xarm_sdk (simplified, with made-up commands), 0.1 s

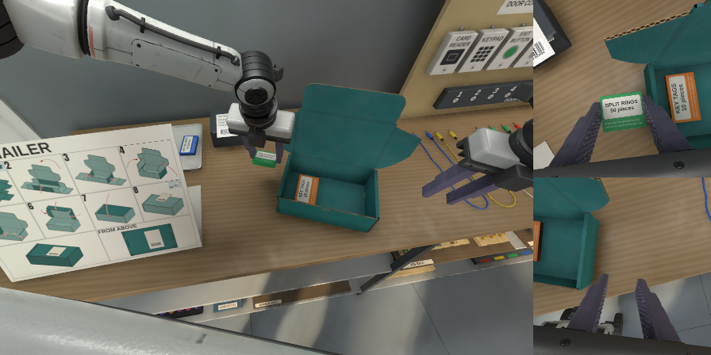R 465 -294 162, 19 12 -98, -9 -99 -14, 40. L 547 85 124, 30 -2 -95, -8 -100 -1, 59. Base. Head 10 52. Camera 144 13 554, 61 11 -79, 17 -98 0
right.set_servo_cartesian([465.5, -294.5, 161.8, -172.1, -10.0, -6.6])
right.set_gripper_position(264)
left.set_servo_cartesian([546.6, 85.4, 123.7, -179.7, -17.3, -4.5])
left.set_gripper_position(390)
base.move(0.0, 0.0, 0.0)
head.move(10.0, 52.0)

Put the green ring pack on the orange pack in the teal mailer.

right.set_servo_cartesian([465.6, -294.7, 161.9, -172.0, -10.1, -6.6])
left.set_servo_cartesian([542.2, 36.2, 122.4, -180.2, -21.5, -4.3])
left.set_gripper_position(325)
base.move(-0.2, 0.0, 0.0)
head.move(9.8, 51.9)
